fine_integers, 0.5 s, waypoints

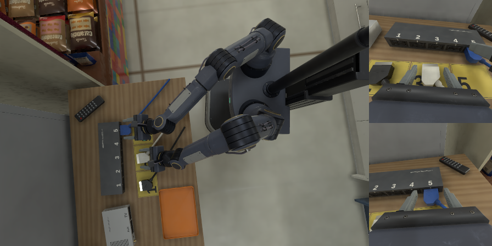R 687 246 72, 84 10 -53, 12 -99 0, 68. L 613 381 33, 81 10 -58, 12 -99 0, 68. Camera 418 271 954, 0 -7 -100, -100 -4 0
68747,24622,7226,-26966,-1601,-14919,6775,61269,38140,3346,-27425,-1649,-14069,6796

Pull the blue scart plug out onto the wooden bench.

69619,24717,5488,-26927,-1592,-14949,6774,68168,39051,8850,-27193,49,-14102,6796
